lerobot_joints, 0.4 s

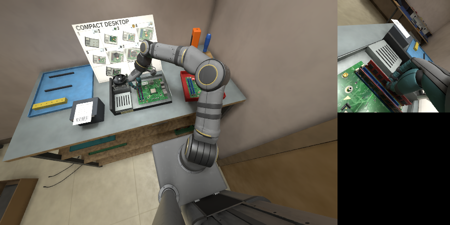R joints -149 -40 -118 84 0 63 -72, 477 191 57, -2 -1 -100, -6 100 -1, 0, tips 13 34 104, 17 43 105, 2 43 104. Torso joints 378. Base. Camera 4 140 534, 48 -14 -86, -28 -96 0
{"j1.pos": -149.1, "j2.pos": -40.4, "j3.pos": -117.8, "j4.pos": 84.2, "j5.pos": -0.3, "j6.pos": 62.6, "j7.pos": -72.2, "grip.pos": 0, "thumb_x.pos": 13.0, "thumb_y.pos": 34.1, "thumb_z.pos": 103.7, "index_x.pos": 17.4, "index_y.pos": 43.4, "index_z.pos": 104.9, "middle_x.pos": 2.5, "middle_y.pos": 43.0, "middle_z.pos": 104.1, "t1.pos": 378.3, "forward.pos": 0.0, "left.pos": 0.0, "turn_left.pos": 0.0}

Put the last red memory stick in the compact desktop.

{"j1.pos": -149.0, "j2.pos": -40.6, "j3.pos": -117.8, "j4.pos": 84.8, "j5.pos": -0.4, "j6.pos": 61.9, "j7.pos": -72.3, "grip.pos": 0, "thumb_x.pos": 15.3, "thumb_y.pos": 52.1, "thumb_z.pos": 95.7, "index_x.pos": 16.4, "index_y.pos": 30.9, "index_z.pos": 98.8, "middle_x.pos": 3.5, "middle_y.pos": 37.5, "middle_z.pos": 101.3, "t1.pos": 378.3, "forward.pos": 0.0, "left.pos": 0.0, "turn_left.pos": 0.0}
